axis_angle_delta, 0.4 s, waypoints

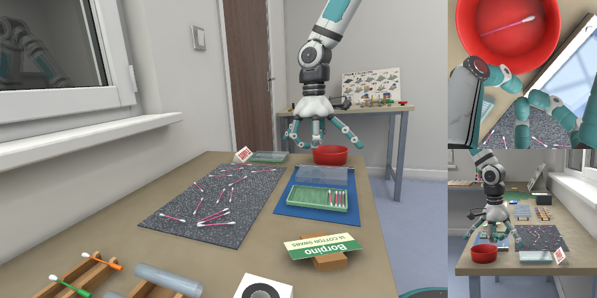R 473 3 52, 2 6 -100, 23 97 6, 13, tips 0 -15 132, 113 -36 129, 9 11 132, -9 12 133, -112 -36 129. Base. Camera 300 669 246, 57 -78 -25, -82 -57 -11

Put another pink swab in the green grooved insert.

position: 7.6 6.8 -0.6; rotation: -0.07 0.00 1.00 38.9; gripper: 1.4; thumb: 0.0 0.0 0.0; index: 0.0 0.0 0.0; middle: 0.0 0.0 0.1; ring: 0.0 0.0 0.1; little: 0.0 0.0 0.0
base: 0.1 0.0 0.0
